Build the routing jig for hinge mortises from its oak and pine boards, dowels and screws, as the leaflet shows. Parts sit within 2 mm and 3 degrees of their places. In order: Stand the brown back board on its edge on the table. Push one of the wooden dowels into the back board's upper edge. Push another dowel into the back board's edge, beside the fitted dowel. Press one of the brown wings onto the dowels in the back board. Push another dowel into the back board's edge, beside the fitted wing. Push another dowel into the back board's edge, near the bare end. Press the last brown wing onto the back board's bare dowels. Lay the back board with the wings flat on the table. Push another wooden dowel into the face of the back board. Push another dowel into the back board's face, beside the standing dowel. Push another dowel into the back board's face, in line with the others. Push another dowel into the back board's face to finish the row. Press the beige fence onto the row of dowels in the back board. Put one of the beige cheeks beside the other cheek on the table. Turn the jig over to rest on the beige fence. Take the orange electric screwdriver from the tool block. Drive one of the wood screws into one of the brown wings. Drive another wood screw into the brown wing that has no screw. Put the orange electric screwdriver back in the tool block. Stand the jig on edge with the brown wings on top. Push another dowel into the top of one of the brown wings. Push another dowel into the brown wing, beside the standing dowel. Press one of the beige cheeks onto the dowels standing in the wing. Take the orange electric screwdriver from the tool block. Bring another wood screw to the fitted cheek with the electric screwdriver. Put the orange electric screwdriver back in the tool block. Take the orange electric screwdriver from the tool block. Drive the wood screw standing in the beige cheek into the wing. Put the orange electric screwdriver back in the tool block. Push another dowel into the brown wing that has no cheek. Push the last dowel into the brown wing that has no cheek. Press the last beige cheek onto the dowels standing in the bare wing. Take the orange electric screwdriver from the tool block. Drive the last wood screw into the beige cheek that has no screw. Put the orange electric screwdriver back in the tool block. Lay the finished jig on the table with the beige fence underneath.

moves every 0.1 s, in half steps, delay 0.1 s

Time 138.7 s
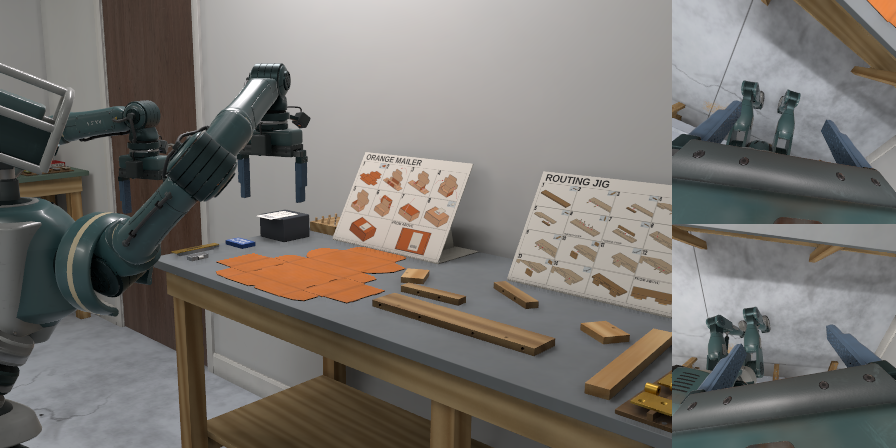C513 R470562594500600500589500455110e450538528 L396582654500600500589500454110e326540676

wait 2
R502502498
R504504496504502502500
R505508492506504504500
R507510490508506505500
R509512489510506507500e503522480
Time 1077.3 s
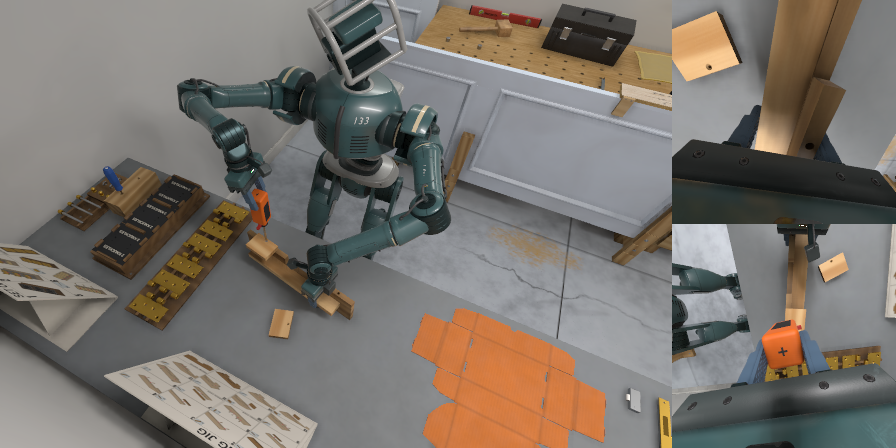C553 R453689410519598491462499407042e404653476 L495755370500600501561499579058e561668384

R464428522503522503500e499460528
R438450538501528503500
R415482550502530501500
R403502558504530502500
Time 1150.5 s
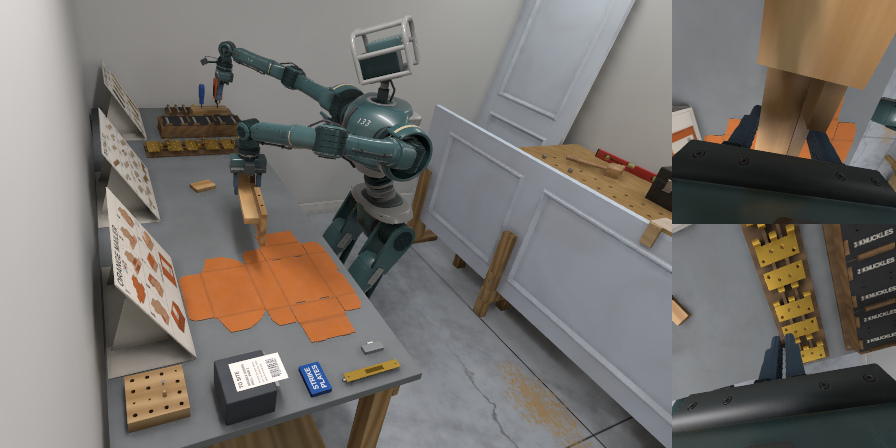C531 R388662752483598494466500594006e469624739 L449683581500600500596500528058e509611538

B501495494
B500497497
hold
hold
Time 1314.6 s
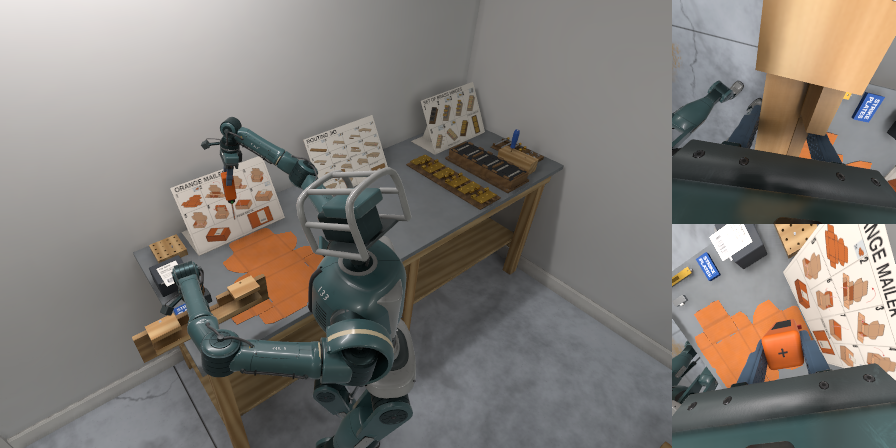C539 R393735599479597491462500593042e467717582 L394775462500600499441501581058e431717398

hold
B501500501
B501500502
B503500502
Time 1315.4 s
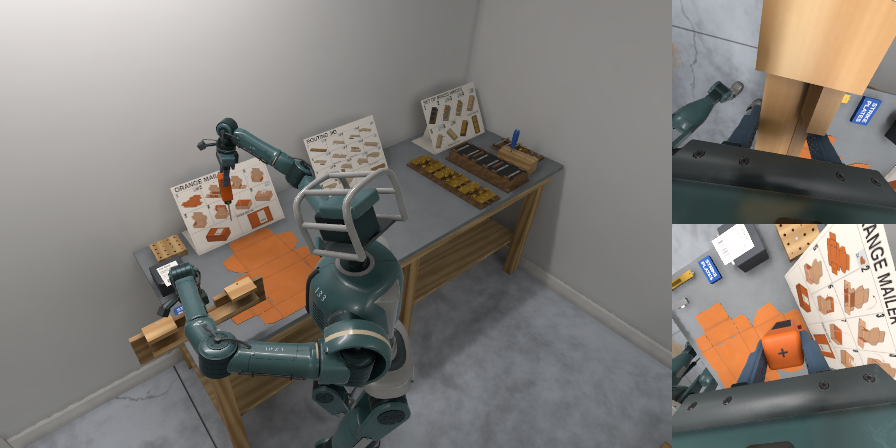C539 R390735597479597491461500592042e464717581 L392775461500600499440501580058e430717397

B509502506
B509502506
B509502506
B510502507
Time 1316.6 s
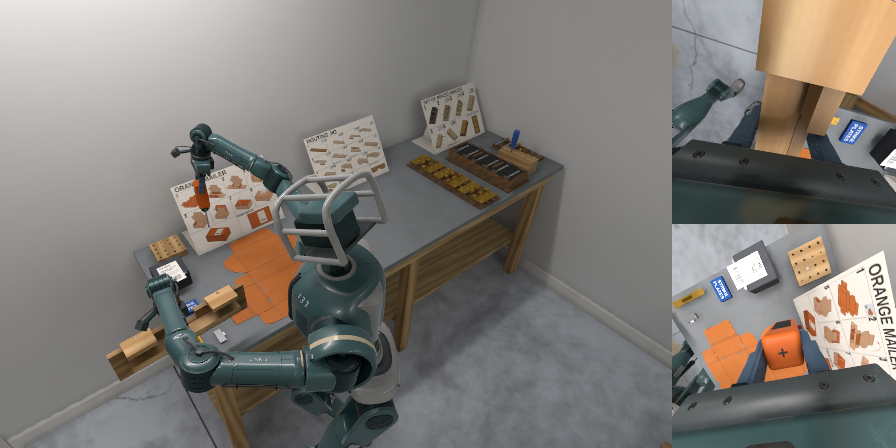C539 R369735586480597490456500590042e445717575 L380775450501600499436501576058e422717388

B508501506
B507501505
B507502505
B506501504
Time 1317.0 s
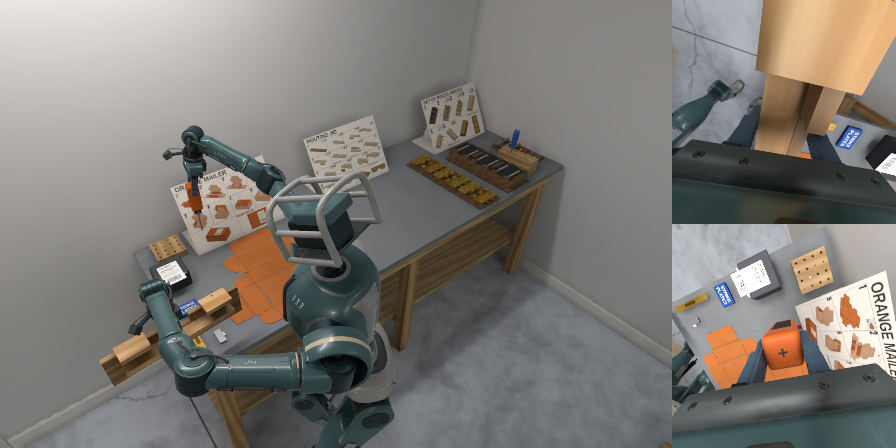C539 R364735583480597489454500589042e439717573 L376775447501600499434501575058e419717386

B505501504
B503501503
B502501501
hold
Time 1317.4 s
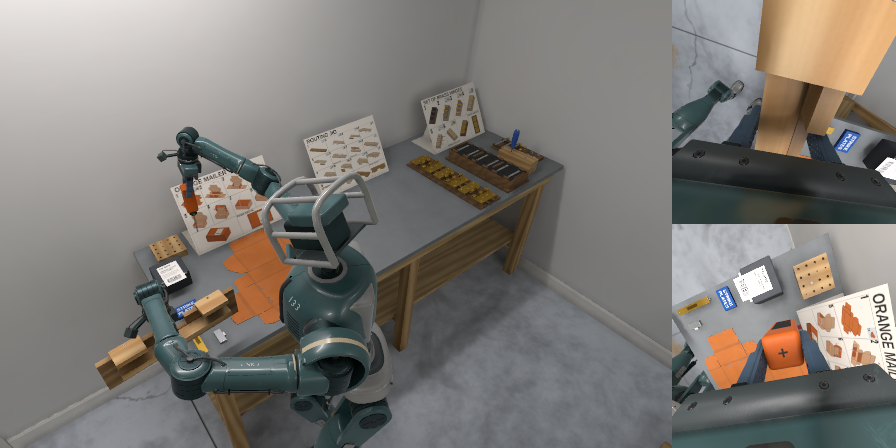C539 R360735581480597489453500588042e436717571 L374775445501600499433501575058e418717384

B501500500
B502500501
B503500502
B504500503
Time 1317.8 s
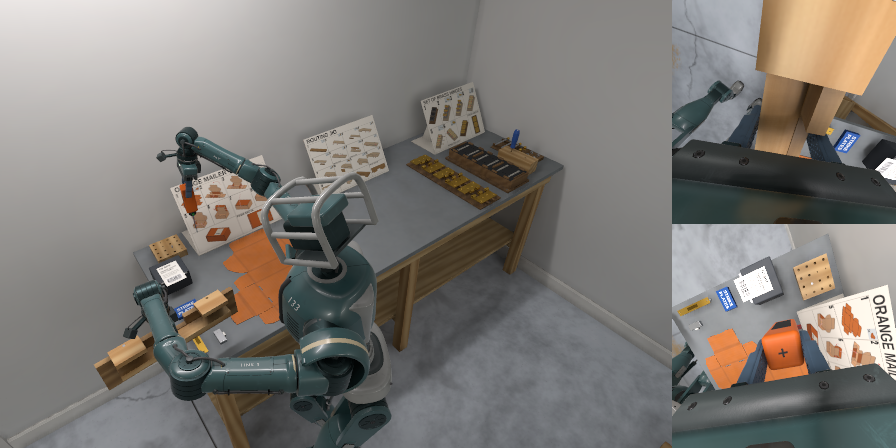C539 R360735580480597489453500588042e435717571 L374775444500600499433501575058e418717384

B505501504
B506501504
B507502505
B508502506
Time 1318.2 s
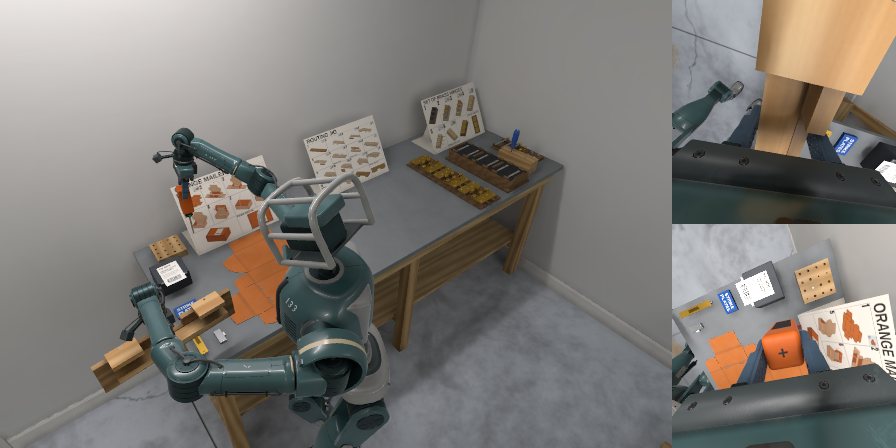C539 R357735578480597489452500588042e432717570 L372775443501600499433501574058e417717383

B509502506
B509501506
B510501507
B510502508
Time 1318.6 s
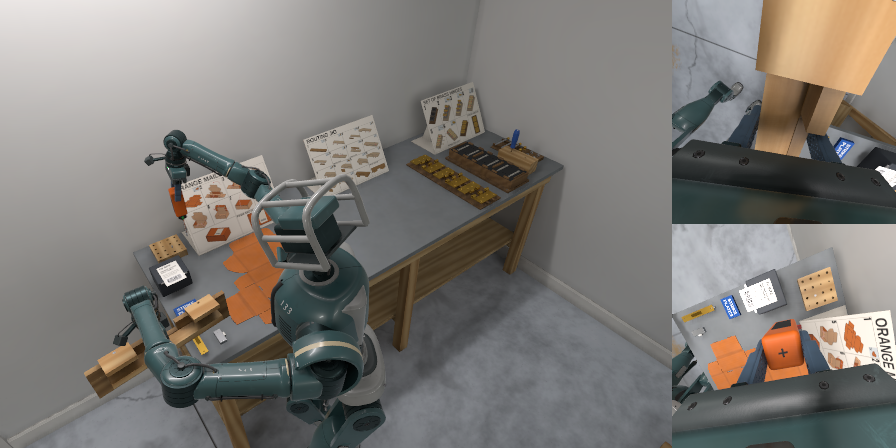C539 R351735575480597488451500587042e427717567 L369775439501600499431501573058e414717380

B510502508
B511502508
B511502507
B511502507
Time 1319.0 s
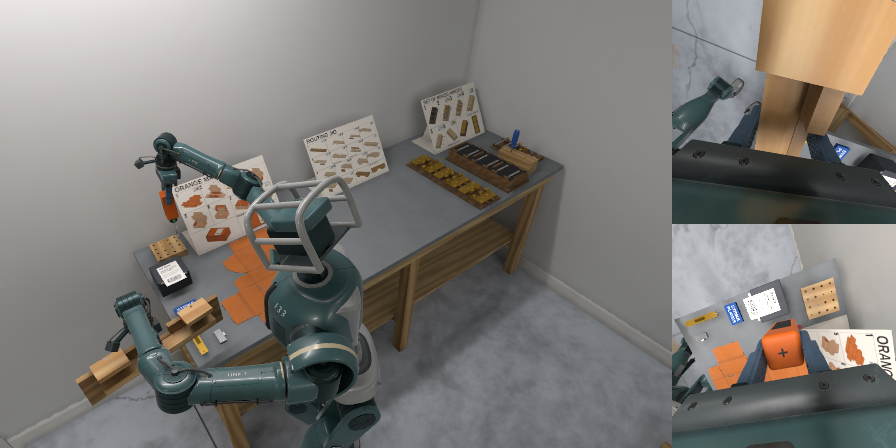C539 R345735570480597488449500586042e420717564 L365775435501600499430501571058e412717377

B510502507
B509502507
B509502506
B508501506
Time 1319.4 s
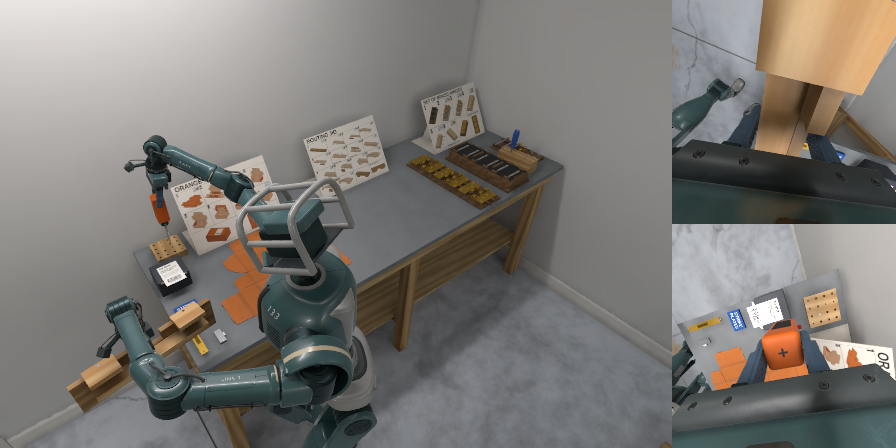C539 R337735565481597488447500585042e413717561 L361775430501600499428501570058e409717373

B508501505
B507501505
B506501504
B504501503
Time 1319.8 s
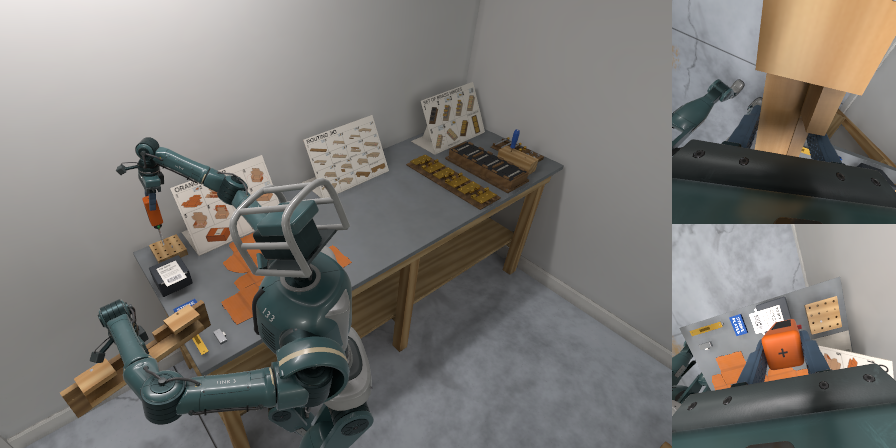C539 R332735562481597487445500584042e408717559 L358775427501600499427501568058e407717371

B503501502
hold
hold
B501500501
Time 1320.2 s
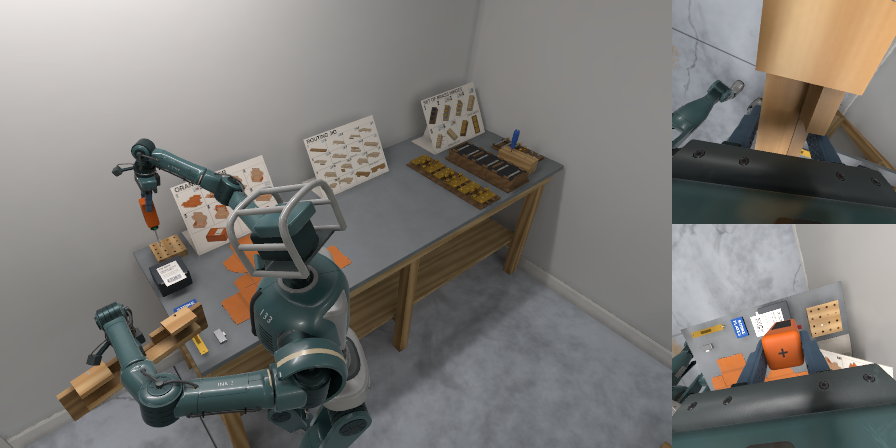C539 R330735560481597487445500583042e406717558 L357775426501600499427501568058e406717370

B503500502
B505501503
B506501504
B507502506
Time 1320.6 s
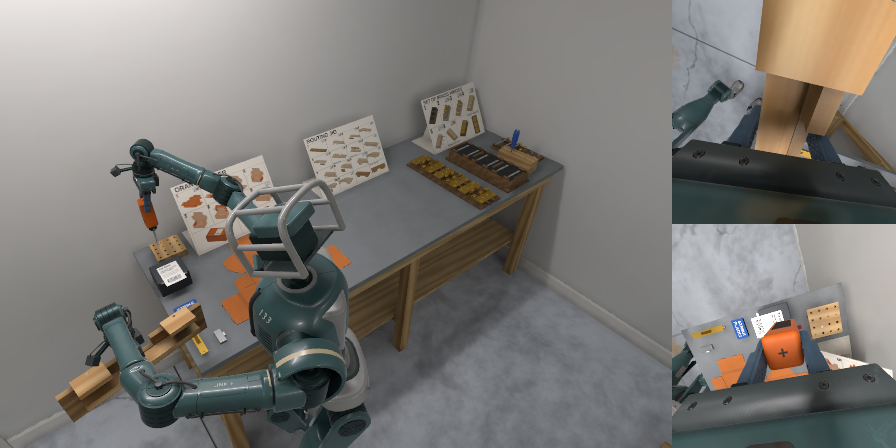C539 R329735559481597487445500583042e405717557 L356775425501600499426501568058e406717369

B508502506
B510502507
B510502507
B510502507
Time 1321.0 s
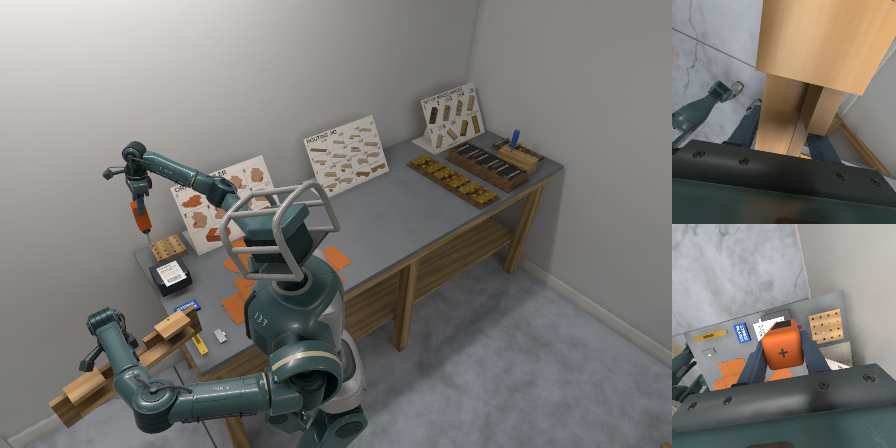C539 R325735555481597487443500582042e400717554 L354775422501600499425501566058e404717366

B510502507
B510501507
B509501506
B508501505
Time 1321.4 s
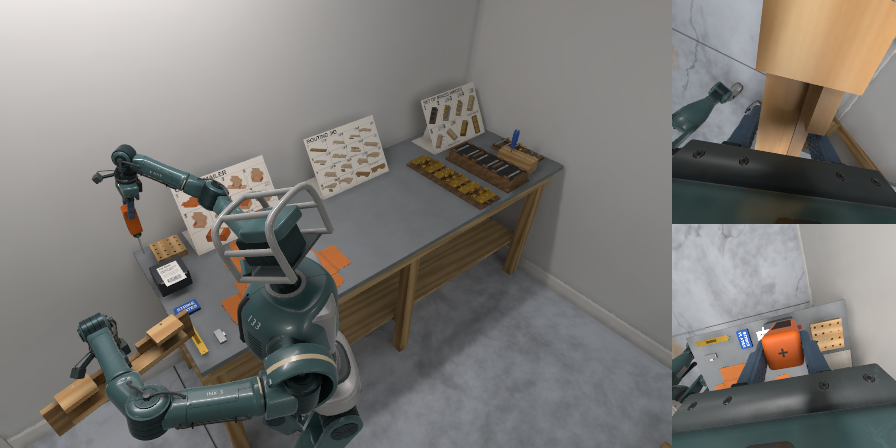C539 R317735549481597486441500581042e393717551 L350775417501600499424501565058e402717363

B506501504
B504501504
B503501502
hold
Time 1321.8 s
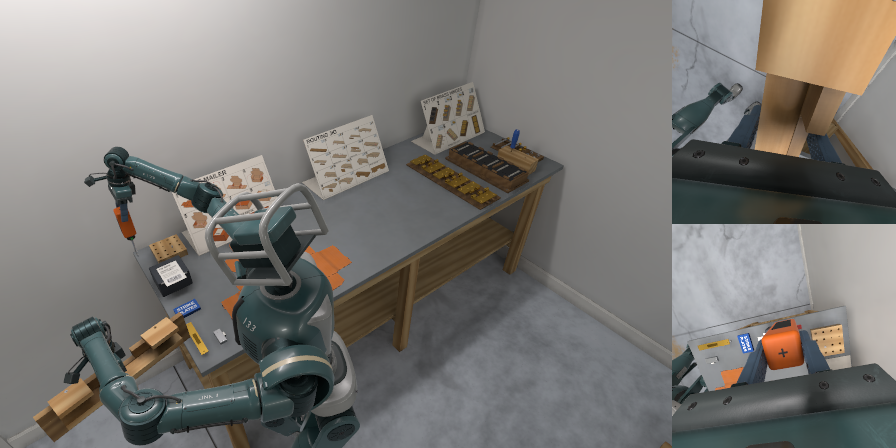C539 R313735546482597486440500580042e389717548 L348775414501600499423501564058e400717361

hold
hold
L502498500500500500500
R502498502
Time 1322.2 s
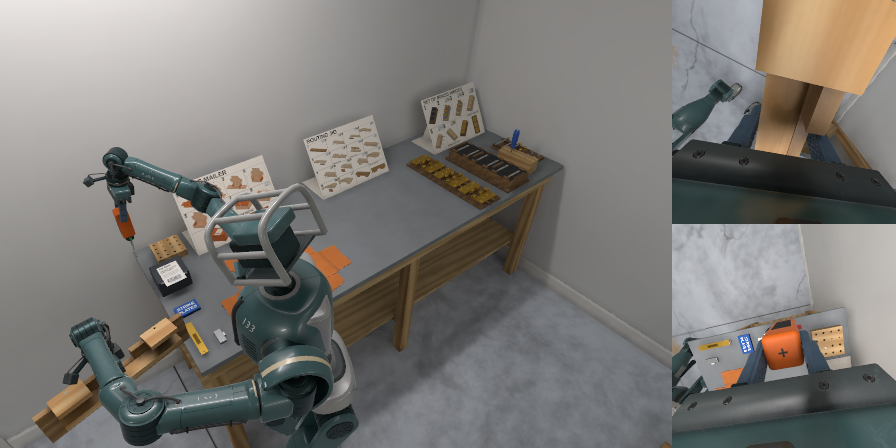C539 R313735546482597486440500580042e389717548 L348775414501600499423501564058e400717361

R507502522500508500500
R513510549500520498500
R521518581500530498500
R526522599502536498500
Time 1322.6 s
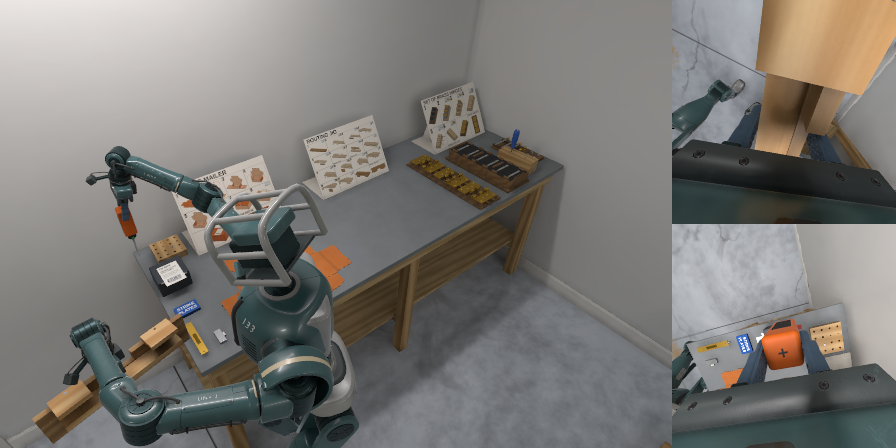C539 R314736551481597487445501584042e390718549 L348775413501600498423502564058e400717361

R528524609502540498500
R528524609502542498500
R528524609502542500500
R526524609502542500500
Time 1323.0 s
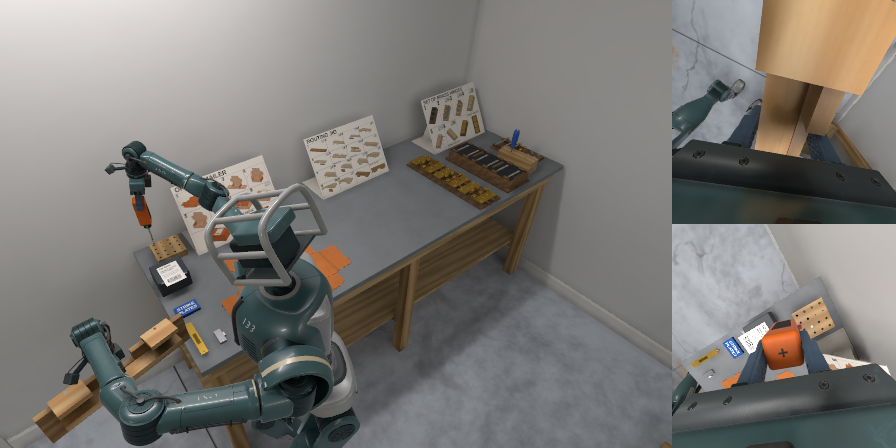C539 R319742573480598493471501596042e394719553 L348775414501600498423502564058e400717361

R523538595500540500500
R518554569500536500500
R510560541502528500500
R505552520502518502500
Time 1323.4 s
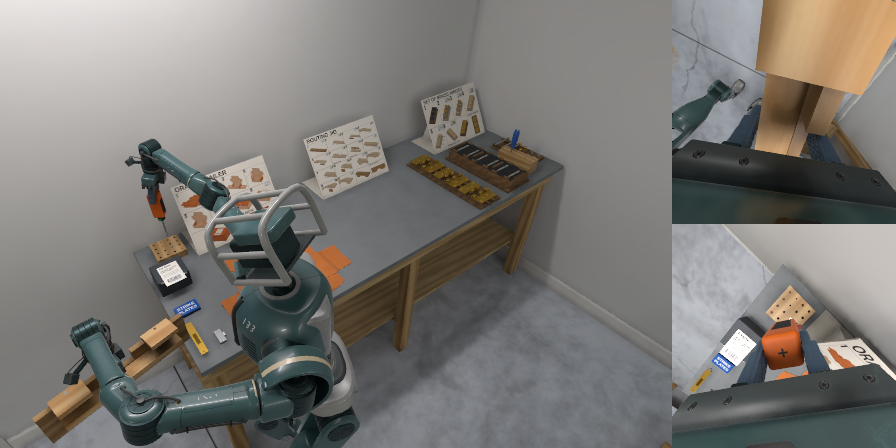C539 R323749591480598498496501600042e394719553 L348775414501600498423502564058e400717361

R502530504
R502508498500502500500
hold
R502496498
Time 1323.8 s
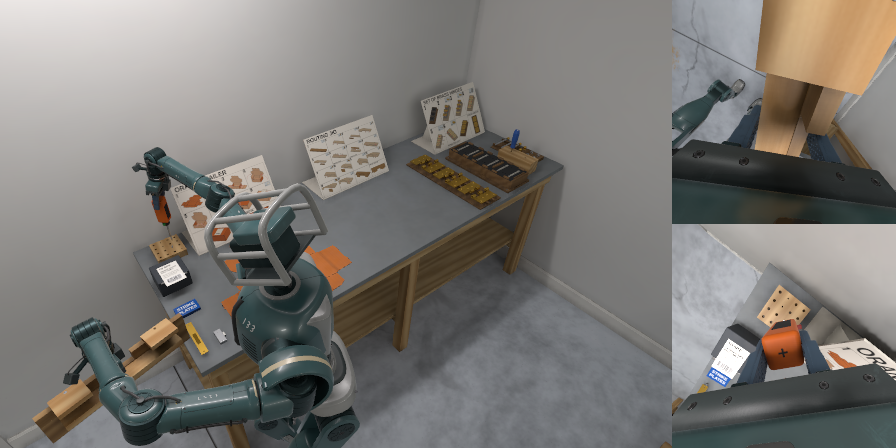C539 R324758595479598502508500600042e397723555 L348775414501600498423502564058e400717361

hold
hold
hold
hold
R496506492
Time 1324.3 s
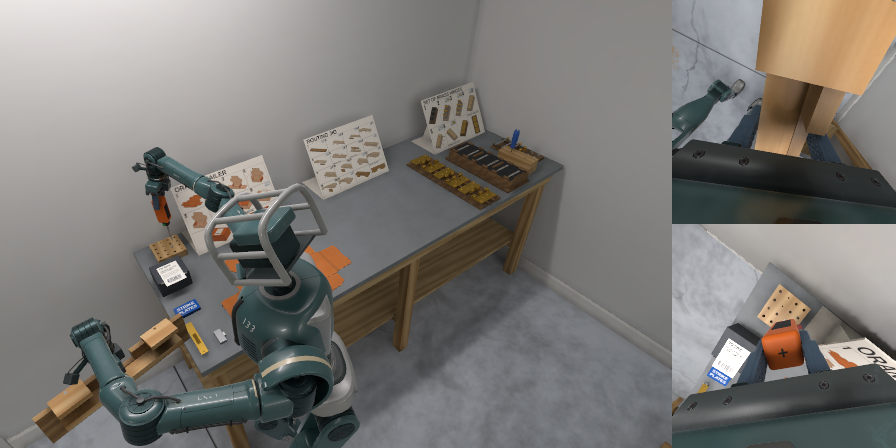C539 R324758595480598502508500600042e397723555 L348775414501600498423502564058e400717361

R491514484
R493514488
R500512496
R502510500
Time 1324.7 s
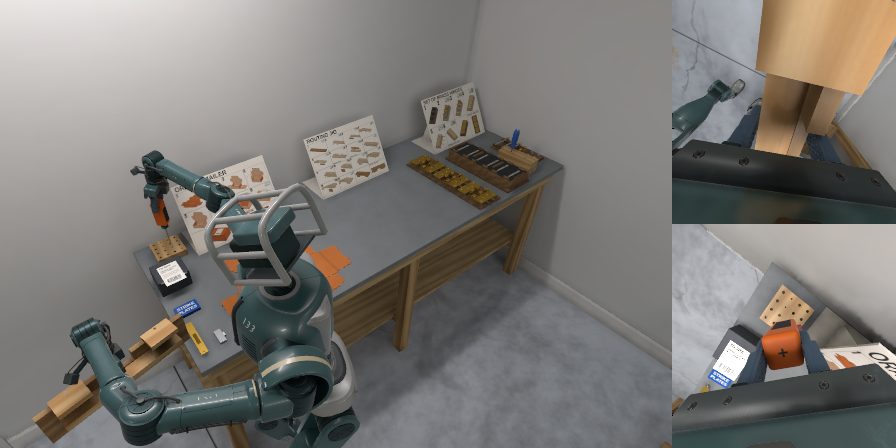C539 R322761592480598502508500600042e398724556 L348775414501600498423502564058e400717361

R502510500
R502508500
R502506500
R502506500
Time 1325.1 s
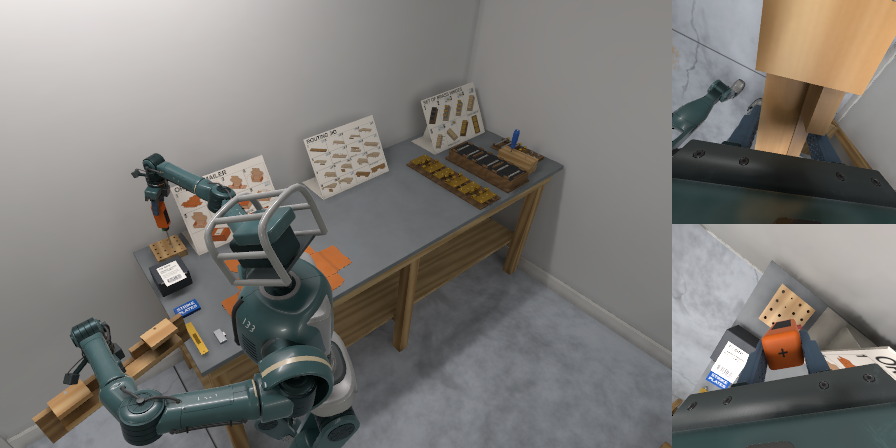C539 R323764592480598502508500600042e399725556 L348775414501600498423502564058e400717361

R500506500
hold
R500508500
hold
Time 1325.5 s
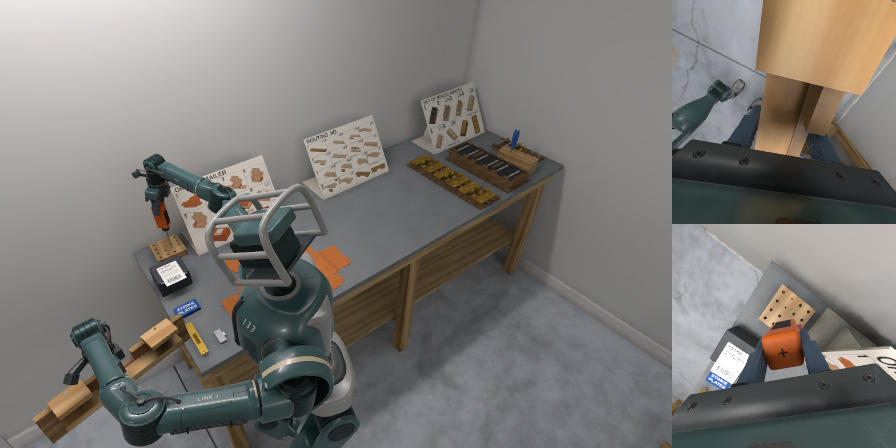C539 R323764592479598502508500600042e399725556 L348775413501600498423501564058e400717361

hold
R502504502
hold
hold
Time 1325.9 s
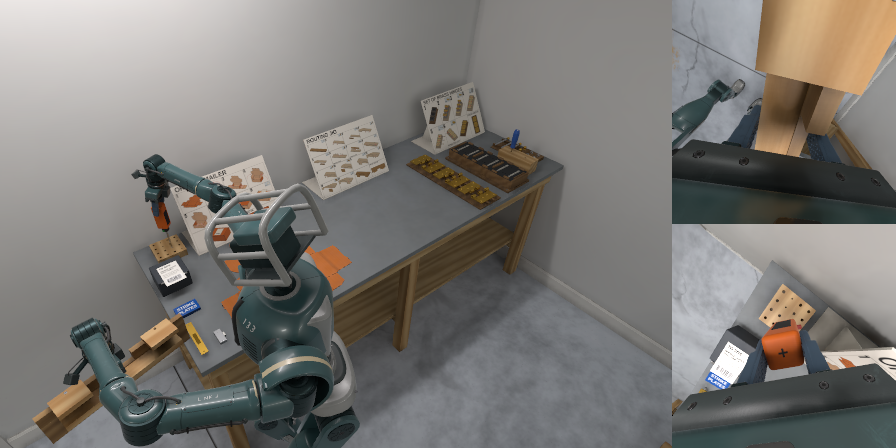C539 R323764592479598502508500600042e399726557 L348775413501600498423502564058e400717361

R502498502
R504490502
R504484500
R502482498
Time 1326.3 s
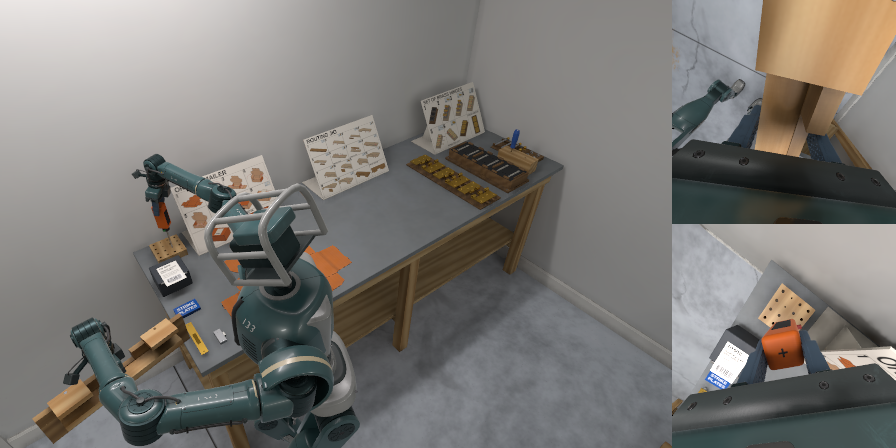C539 R323764593480598502508500600042e399725557 L347775414501600498423502564058e400717361

hold
R500500500
R502508500
R502510500
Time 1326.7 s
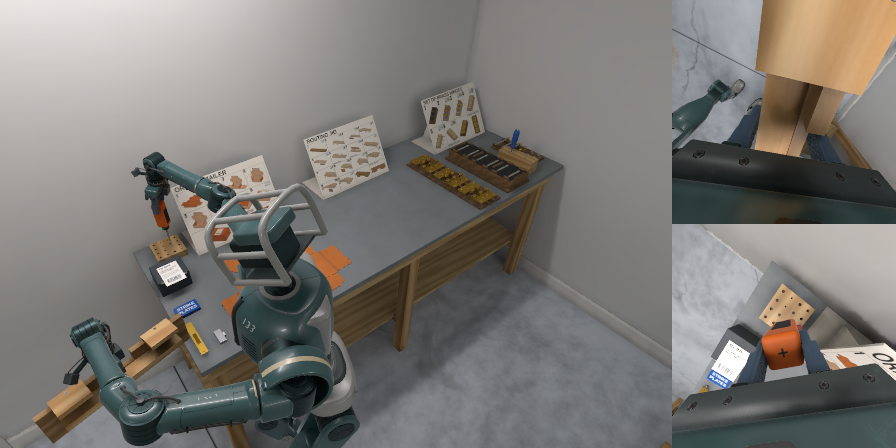C539 R323762592480598502508500600042e399725556 L348775414501600498423502564058e400717361

R502508500
R502506500
hold
hold
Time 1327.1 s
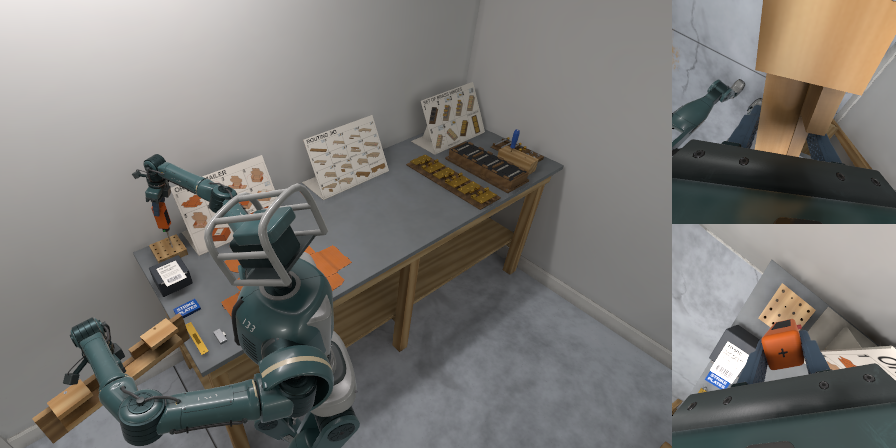C539 R323764592479598502508500600042e400726557 L348775414501600498423502564058e400717361

hold
R502500502
R502482502
R502460500
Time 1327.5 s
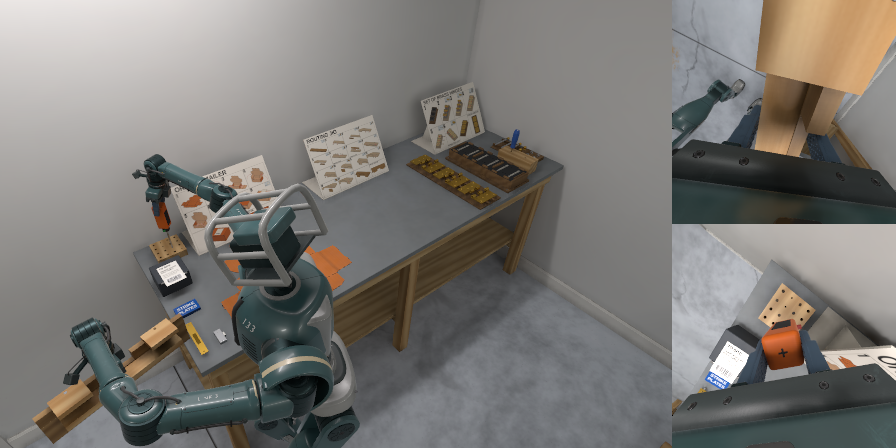C539 R323764592479598502508500600042e400726557 L348775413501600498423502564058e400717361

R500444498
R500444498
R502466500
R502486500
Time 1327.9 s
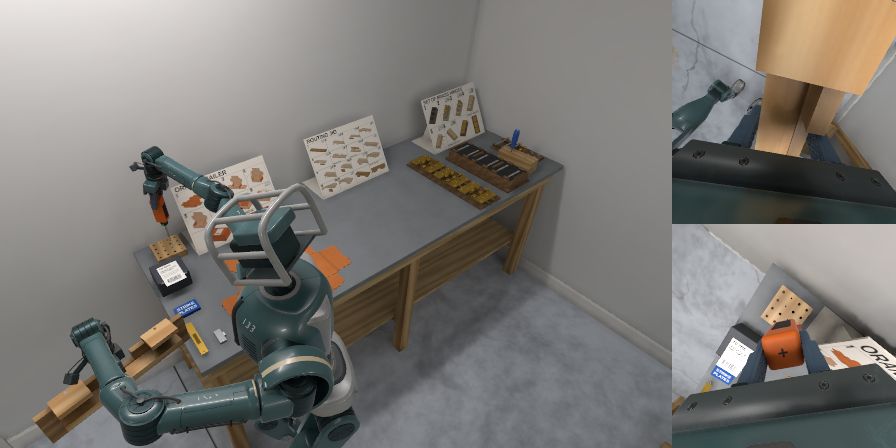C539 R323755592480598502508500600042e396722555 L348775413501600498423502564058e400717361

hold
hold
hold
hold
R500474498500498500500
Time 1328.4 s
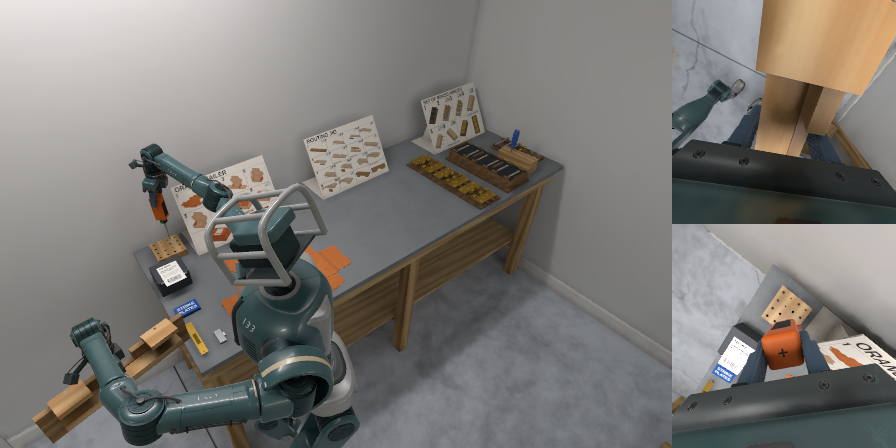C539 R323754593480598502508500600042e396722555 L348775414501600498423502564058e400717361

R498450492500496500500
R490432471500492500500
R483434451500488500500
R474448429500484500500
